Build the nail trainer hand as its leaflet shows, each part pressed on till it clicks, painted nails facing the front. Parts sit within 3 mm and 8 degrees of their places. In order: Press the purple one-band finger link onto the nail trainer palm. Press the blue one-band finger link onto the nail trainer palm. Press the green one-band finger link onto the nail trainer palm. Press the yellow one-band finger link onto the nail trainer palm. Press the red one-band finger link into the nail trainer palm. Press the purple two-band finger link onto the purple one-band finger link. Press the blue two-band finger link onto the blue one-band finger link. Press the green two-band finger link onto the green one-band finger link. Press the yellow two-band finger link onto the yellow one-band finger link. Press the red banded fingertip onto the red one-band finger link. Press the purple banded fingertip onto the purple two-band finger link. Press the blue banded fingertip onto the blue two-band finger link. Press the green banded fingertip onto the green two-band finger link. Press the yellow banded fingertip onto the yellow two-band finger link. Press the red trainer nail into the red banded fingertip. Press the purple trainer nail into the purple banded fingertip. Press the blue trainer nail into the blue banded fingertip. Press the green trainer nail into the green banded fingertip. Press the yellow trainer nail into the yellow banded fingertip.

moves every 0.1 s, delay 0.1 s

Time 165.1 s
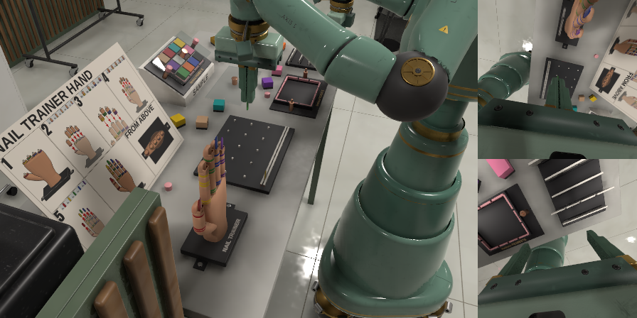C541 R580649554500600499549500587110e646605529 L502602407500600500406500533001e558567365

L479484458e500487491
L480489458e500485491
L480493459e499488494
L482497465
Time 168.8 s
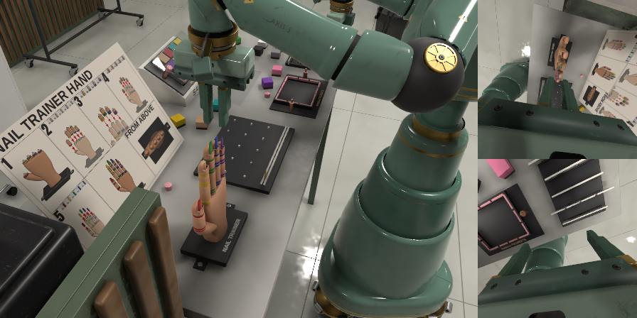C541 R580649554500600499549500587110e646605529 L494598388499600500406499534016e559562362

L517511525500500499500e506507501
L517517525e507512503
L518524526e508519507
L518530526
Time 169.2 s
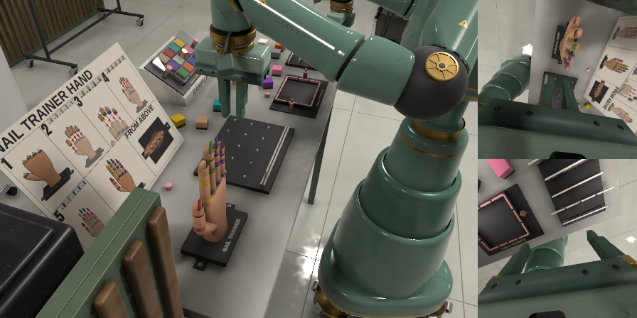C541 R580649554500600499549500587110e646605529 L501605399500600499406500534016e562568363

L518537526
L518543526e517535521
L518548526e521539526
L518552526e523538528
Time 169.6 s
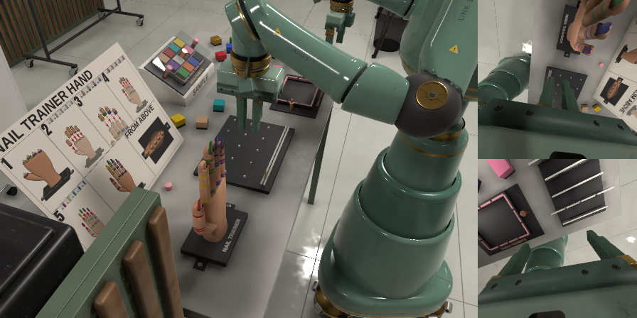C541 R580649553500600499549500587110e646605529 L508623410500600500406500534016e569582372

L517552525e523533528
L517551525
L515547522
L512543517
